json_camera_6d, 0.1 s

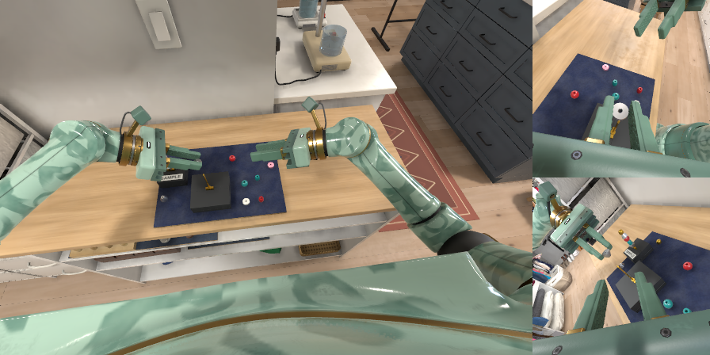R -17 -60 531, -94 9 34, 25 -52 82, 35. L -171 -41 541, 79 12 61, 26 83 -50, 20. Base. Camera 620, 0 -52 -86
{"right": {"position": [-0.017, -0.060, 0.531], "rotation": [-0.250, -0.848, -0.467, 0.247, -0.522, 0.816], "gripper": 0.035}, "left": {"position": [-0.171, -0.041, 0.541], "rotation": [0.561, -0.547, -0.621, 0.259, 0.828, -0.497], "gripper": 0.020}, "base": [0.000, 0.000, 0.000]}

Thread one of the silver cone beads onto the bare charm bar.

{"right": {"position": [-0.020, -0.057, 0.541], "rotation": [-0.482, -0.561, -0.673, 0.074, -0.791, 0.607], "gripper": 0.035}, "left": {"position": [-0.170, -0.041, 0.540], "rotation": [0.560, -0.546, -0.623, 0.258, 0.829, -0.496], "gripper": 0.017}, "base": [0.000, 0.000, 0.000]}
